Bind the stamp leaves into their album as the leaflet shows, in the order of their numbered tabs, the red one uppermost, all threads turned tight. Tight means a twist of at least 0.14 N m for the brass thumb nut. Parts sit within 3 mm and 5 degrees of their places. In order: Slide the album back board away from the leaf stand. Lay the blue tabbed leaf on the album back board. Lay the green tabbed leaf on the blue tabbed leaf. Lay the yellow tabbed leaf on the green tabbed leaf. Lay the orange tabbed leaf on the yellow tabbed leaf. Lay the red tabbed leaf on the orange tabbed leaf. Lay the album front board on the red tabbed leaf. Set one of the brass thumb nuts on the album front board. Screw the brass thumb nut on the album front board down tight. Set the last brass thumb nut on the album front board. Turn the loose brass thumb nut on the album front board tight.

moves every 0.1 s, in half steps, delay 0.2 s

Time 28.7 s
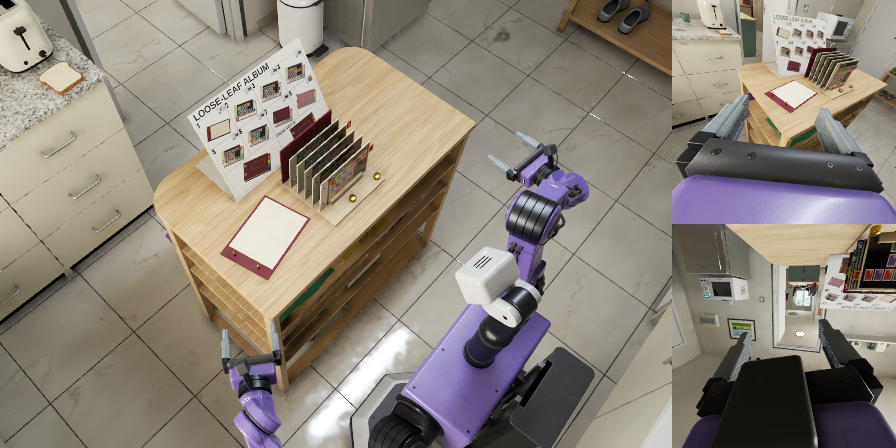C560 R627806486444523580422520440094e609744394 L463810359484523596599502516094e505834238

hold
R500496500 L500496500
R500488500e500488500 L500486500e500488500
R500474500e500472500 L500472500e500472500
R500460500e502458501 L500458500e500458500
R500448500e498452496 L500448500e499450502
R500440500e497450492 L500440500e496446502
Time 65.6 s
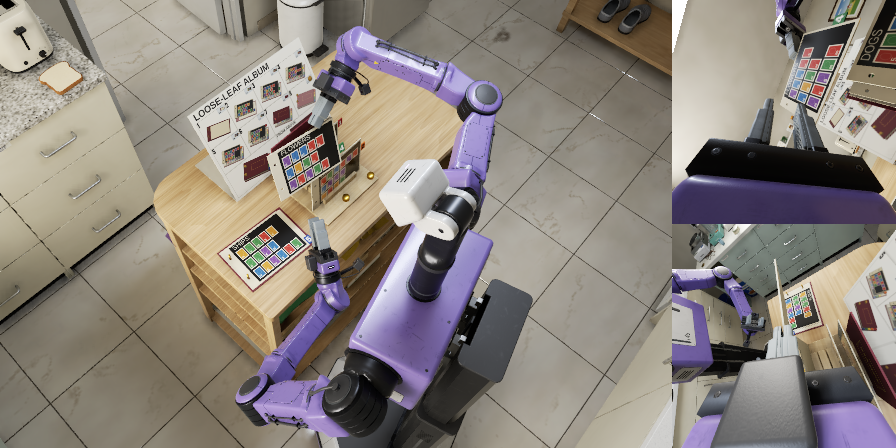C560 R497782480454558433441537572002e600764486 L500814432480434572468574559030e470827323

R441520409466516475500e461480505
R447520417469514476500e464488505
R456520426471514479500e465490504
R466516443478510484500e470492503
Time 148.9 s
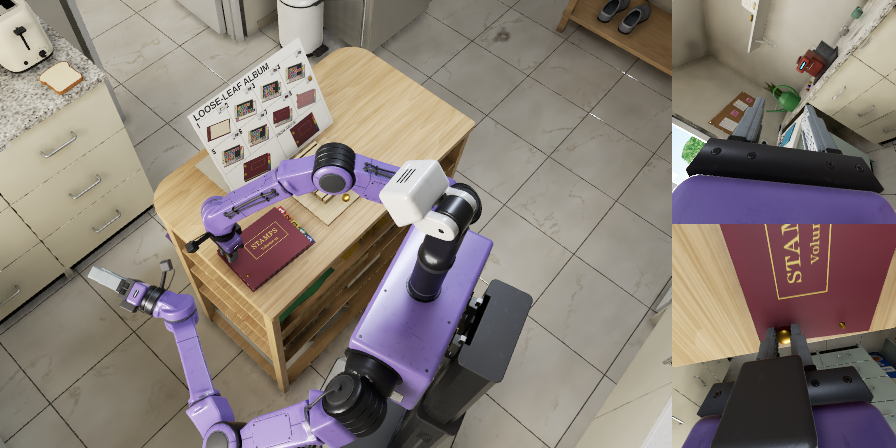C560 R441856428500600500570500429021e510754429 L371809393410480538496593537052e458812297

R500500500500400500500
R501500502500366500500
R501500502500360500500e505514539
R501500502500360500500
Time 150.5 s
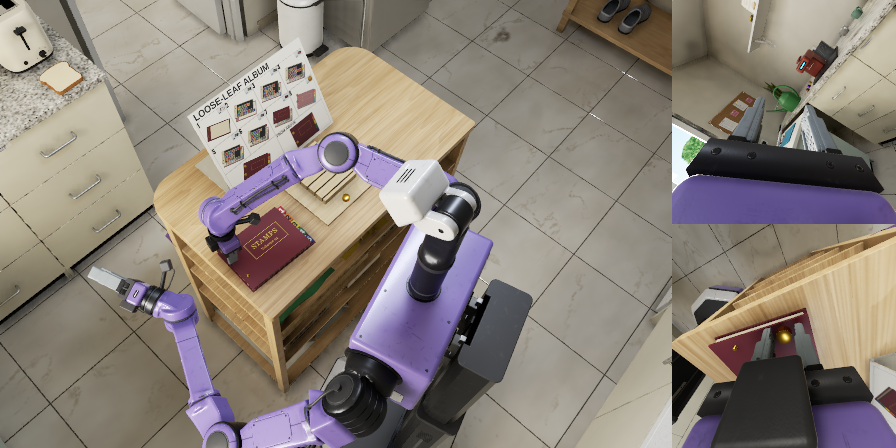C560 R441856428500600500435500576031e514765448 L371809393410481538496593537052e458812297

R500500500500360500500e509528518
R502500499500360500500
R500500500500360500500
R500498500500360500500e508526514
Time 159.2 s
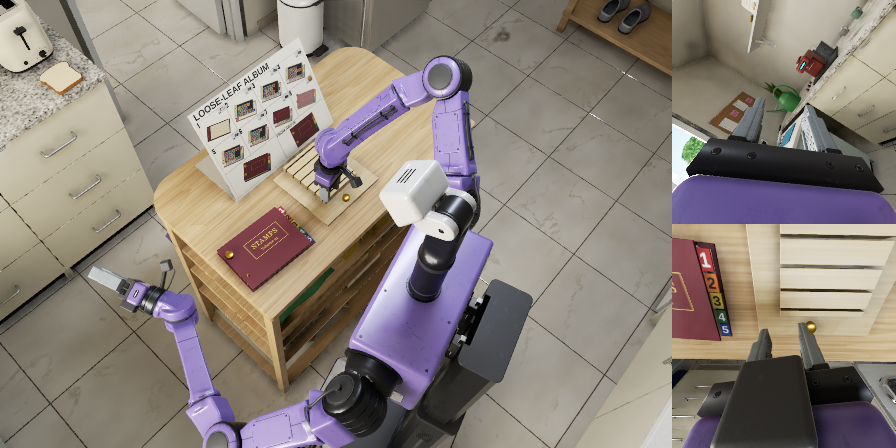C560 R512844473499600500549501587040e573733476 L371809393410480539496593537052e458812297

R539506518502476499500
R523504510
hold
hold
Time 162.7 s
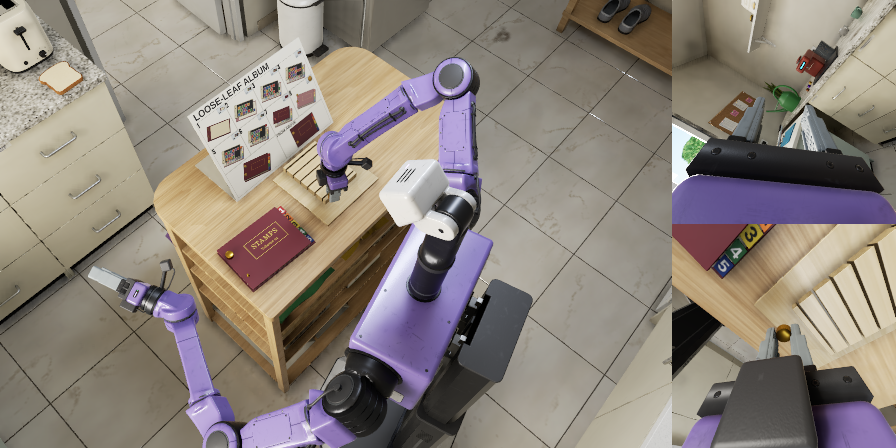C560 R513843469500600500470500595021e580740481 L371809393410481538496593537052e458812297

R411498417498414501500
R408502412498414501500
R407504410498414501500
R407506410500416503500e399528469
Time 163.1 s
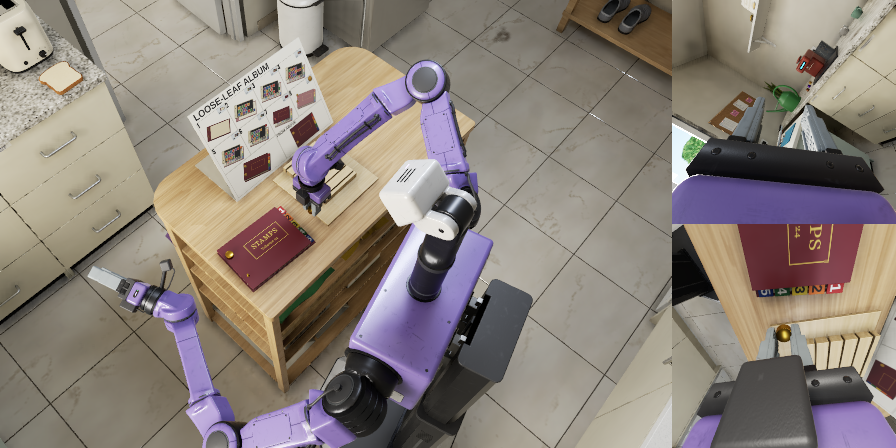C560 R496841454501600500420501560021e564740479 L371809393410481538496593537052e458812297

R411506412498416504500
R414508417497416502500
R421508422498414501500
R424510427500414503500
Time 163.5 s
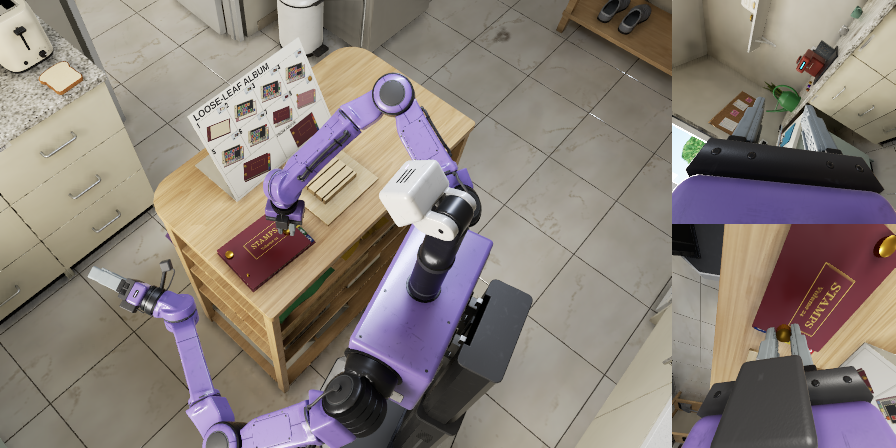C560 R479842438501600500401501510021e545744473 L371809393410481538496593537052e458812297

R428512429500416503500e434548462
R431514432500416503500e438552462
R437514437500422503500e445550461
R443512445500430503500e451544459
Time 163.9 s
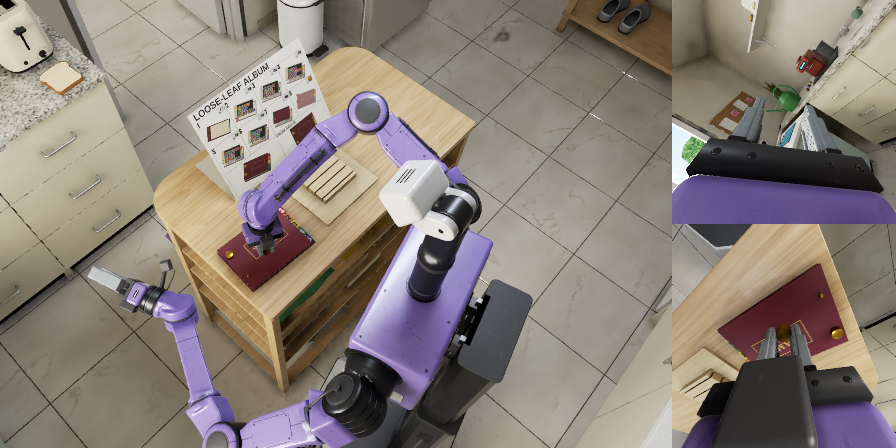C560 R466844424501600500410501457021e530751466 L371809393410481538496593537052e458812297

R456508458501446502500
R468506471501462502500
R483502485501480502500
R494502495
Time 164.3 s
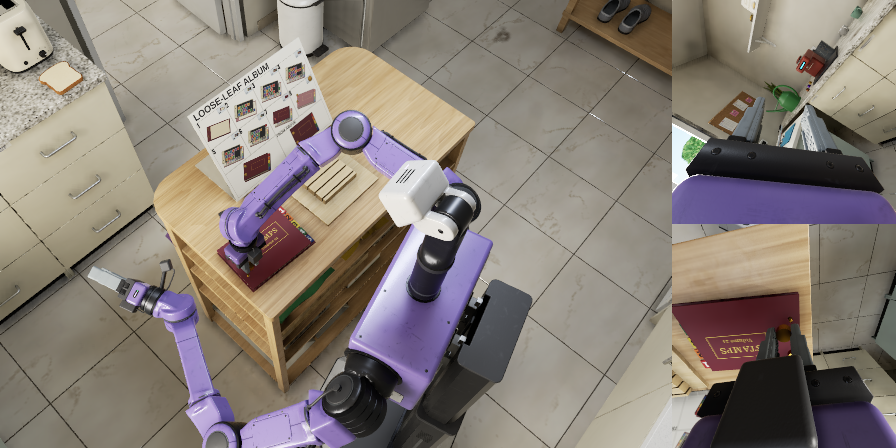C560 R456846414501600500435500424021e521760459 L371809393410481538496593537052e458812297

hold
hold
hold
R500506500
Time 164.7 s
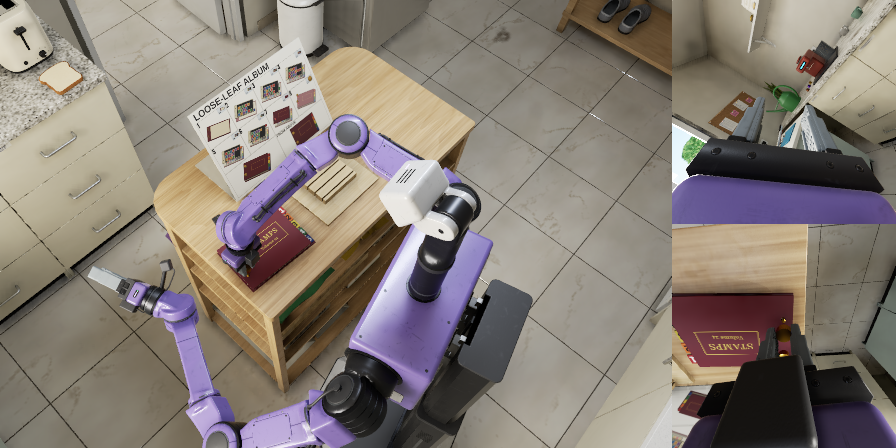C560 R454846413500600500440500420021e519761457 L371809393410480538496593537052e458812297

R500514500
R501524502
R500530503
R500530503
R500526500
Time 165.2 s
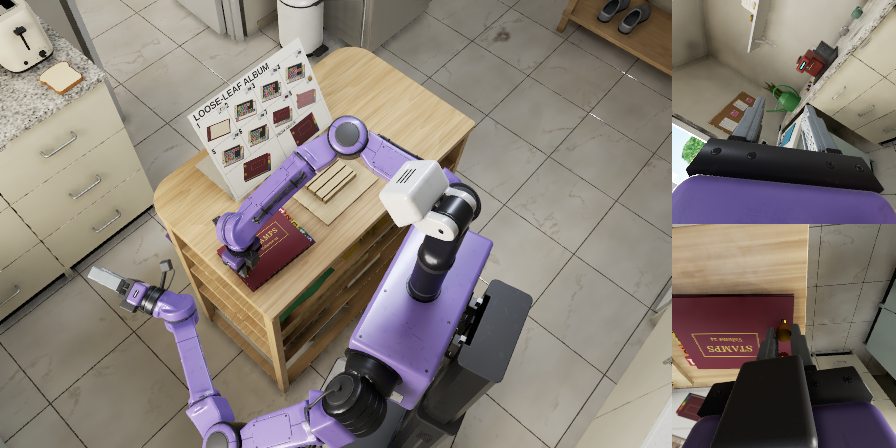C560 R454848413500600500440500420021e519762457 L371809393410480538496593537052e458812297

R500520500
R502516499
R500512500
hold
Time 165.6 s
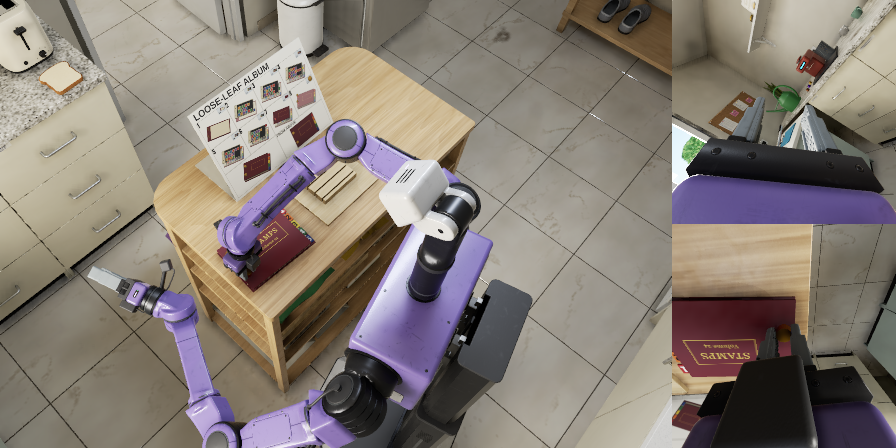C560 R454853413500600500440500420021e518765456 L371809393410481538496593537052e458812297

R500504500
hold
hold
R502500499498524501500
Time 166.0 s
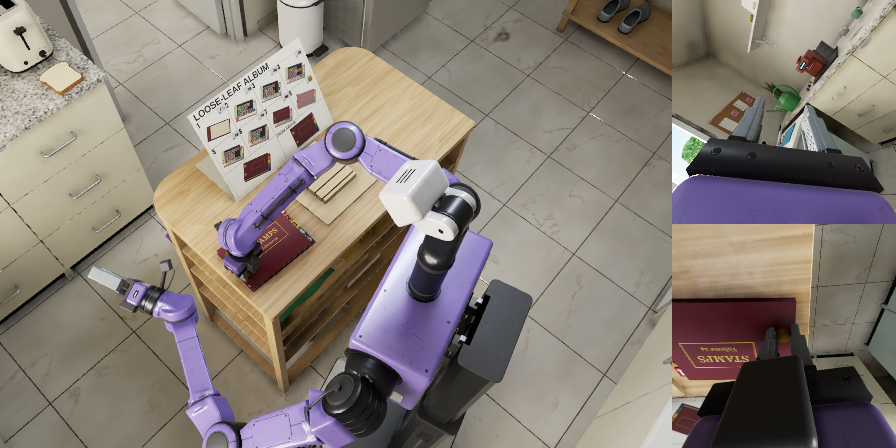C560 R454855413500600501440500420021e518765456 L371809393410480538496593537052e458812297

R502500499498568501500
R502502499498606501500
R502502499499624498500
R502502499499628498500
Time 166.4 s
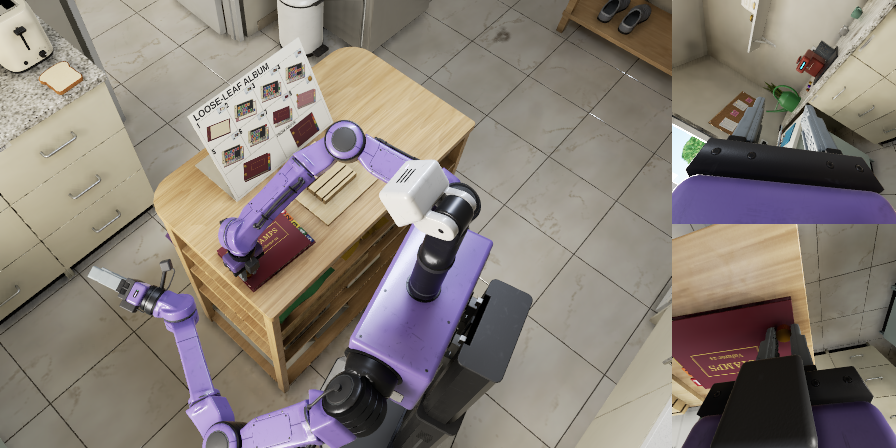C560 R454855413500600500421500438021e518764455 L371809393410480538496593537052e458812297

R500502500500628500500
R500502500500628500500
R499504498502628499500
R499504498502628499500
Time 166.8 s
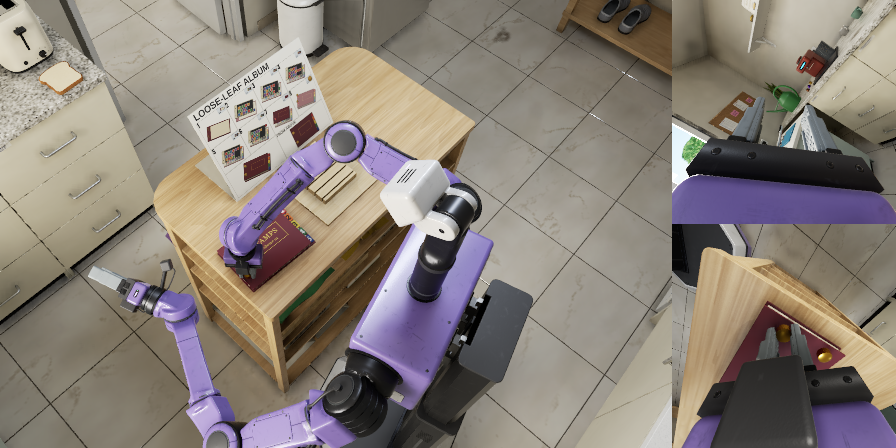C560 R455855413500600500401500514021e517756450 L372809393410480538496593537052e458812297

R499504498500630500500
R499504498500630500500
R497504500500628500500
R497504500500628500500
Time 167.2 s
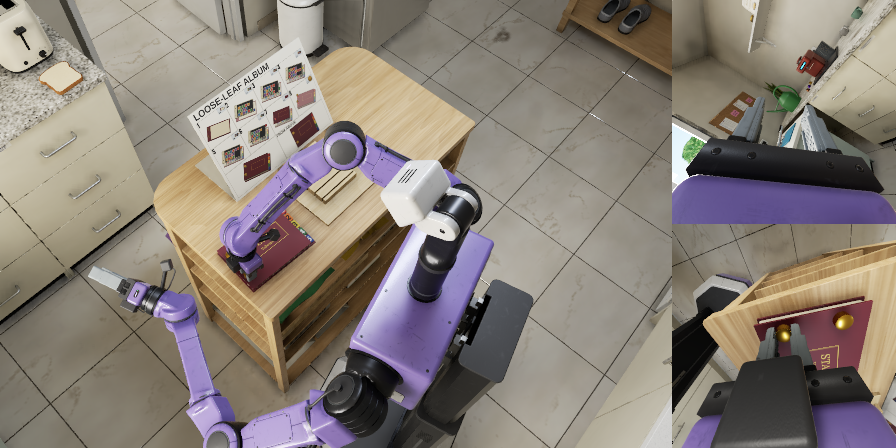C560 R455855413500600500443500582021e515749441 L372809393410480538496593537052e458812297

R497506500500628500500
R496506501500628500500
R496504501500628500500
R497504502500630500500
